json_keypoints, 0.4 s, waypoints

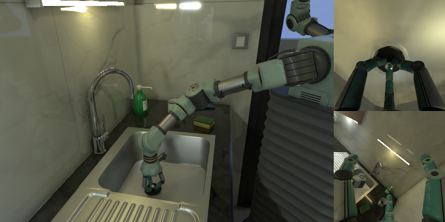R 330 61 1543, 31 95 -7, 95 -31 4, 142, tips 0 -82 147, 71 41 147, -71 41 147. L 367 594 696, 0 -1 -100, -65 -76 0, 15, tips 0 16 146, 14 -8 146, -13 -8 146. Camera -372 955 1434, 78 -47 -41, -52 -85 -2
{"right": {"points": [293.2, -53.4, 1551.4, 252.9, 85.2, 1539.9, 407.2, 35.8, 1545.7], "thumb": [0.0, -81.8, 146.7], "index": [70.7, 40.8, 146.7], "middle": [-70.7, 40.8, 146.7]}, "left": {"points": [366.7, 594.8, 815.7, 355.8, 580.9, 695.8, 378.6, 607.4, 695.7], "thumb": [0.0, 15.7, 146.1], "index": [13.6, -7.6, 146.1], "middle": [-13.1, -7.6, 145.9]}}

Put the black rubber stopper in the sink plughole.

{"right": {"points": [293.0, -52.3, 1551.4, 252.8, 86.3, 1540.0, 407.0, 36.8, 1545.9]}, "left": {"points": [366.8, 594.2, 846.4, 339.0, 561.2, 726.4, 396.1, 626.4, 726.5], "thumb": [0.0, 43.6, 146.1], "index": [41.2, -24.1, 145.0], "middle": [-36.5, -21.1, 145.8]}}
